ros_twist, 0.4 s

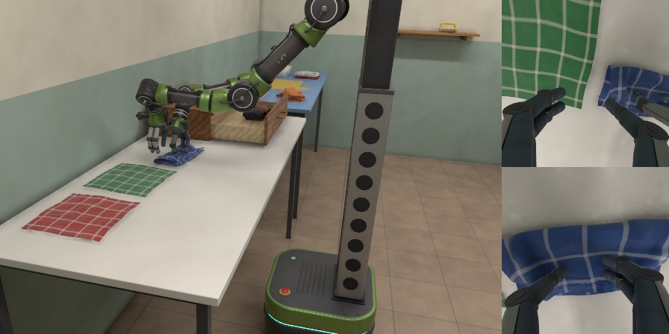R 654 51 24, -1 0 -100, -13 -99 0, 49, tips 0 -34 146, 12 32 147, -12 33 147. L 671 213 100, 1 0 -100, 0 -100 0, 57, tips 0 37 146, 12 -36 147, -12 -37 147. Base. Camera -18 1650 642, 20 -91 -37, -97 -23 3

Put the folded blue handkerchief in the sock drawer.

right_twist: {linear: {x: 0.001, y: -0.001, z: -0.002}, angular: {x: 0.00, y: 0.00, z: 0.00}}
right_gripper: {position: 0.050}
right_thumb: {thumb_x: 0.000, thumb_y: 0.000, thumb_z: 0.000}
right_index: {index_x: 0.000, index_y: 0.000, index_z: 0.000}
right_middle: {middle_x: 0.000, middle_y: 0.000, middle_z: 0.000}
left_twist: {linear: {x: 0.000, y: 0.000, z: 0.000}, angular: {x: 0.00, y: 0.00, z: 0.00}}
left_gripper: {position: 0.057}
left_thumb: {thumb_x: 0.000, thumb_y: 0.000, thumb_z: 0.000}
left_index: {index_x: 0.000, index_y: 0.000, index_z: 0.000}
left_middle: {middle_x: 0.000, middle_y: 0.000, middle_z: 0.000}
cmd_vel: {linear: {x: 0.000, y: 0.000}, angular: {z: 0.000}}
